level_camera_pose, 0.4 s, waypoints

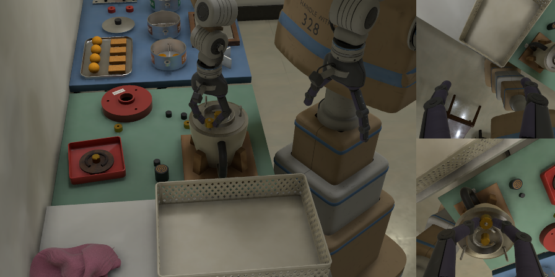R 2 918 1144, 0 100 0, -91 0 42, 19, tips 0 -17 146, 0 18 146. L 256 722 911, 0 100 0, -63 0 78, 126, tips 0 75 146, 0 -74 147. Base. Camera 1103, 0 65 76, 100 0 0
R501730536500600500409500542019t500500500i500500500 L564680478500600500437500578126t500500500i500500500 B500500500

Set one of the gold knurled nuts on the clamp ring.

R501732536500600500409500542004t500514495i500481492
